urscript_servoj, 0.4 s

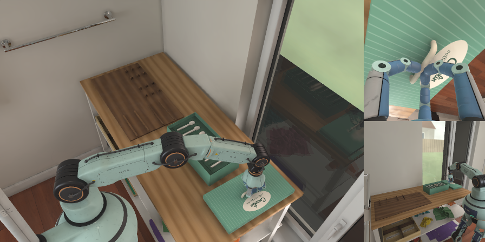R joints 111 75 41 3 65 68, -295 -654 55, -7 0 -100, -100 0 7, 4, tips 0 -15 132, 5 5 132, -5 5 132. Torso joints 281. Base. Camera -729 -33 1274, 58 -35 -73, -52 -85 0
servoj([1.9321, 1.3015, 0.7217, 0.0591, 1.1362, 1.1846])
rq_move(248)
set_thumb([0.000, -0.015, 0.132])
set_index([0.005, 0.005, 0.132])
set_middle([-0.005, 0.005, 0.132])
set_torso([0.281])
set_base([0.000, 0.000, 0.0000])

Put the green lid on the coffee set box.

servoj([1.9359, 1.2692, 0.7224, 0.0579, 1.1687, 1.1917])
rq_move(238)
set_thumb([0.000, 0.002, 0.119])
set_index([-0.015, -0.009, 0.109])
set_middle([0.015, -0.009, 0.110])
set_base([0.000, 0.000, -0.0001])
